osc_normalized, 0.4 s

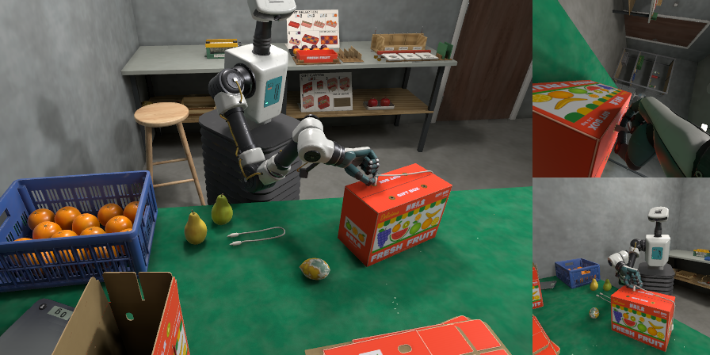R 636 -142 208, 86 15 -49, -20 98 -3, 0, tips 16 38 105, 18 59 109, 6 45 63, -10 43 56, -22 41 51. Base. Camera 1006 -974 781, -58 60 -55, 72 70 0

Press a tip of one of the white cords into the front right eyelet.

[0.003, 0.010, 0.058, 0.000, 0.000, 0.000, 1.00, 0.000, 0.000, 0.000, 0.000, 0.000, 0.000, 0.000, 0.000, 0.000, 0.000, 0.000, 0.000, 0.000, 0.000, 0.000, 0.000, 0.000, 0.000]
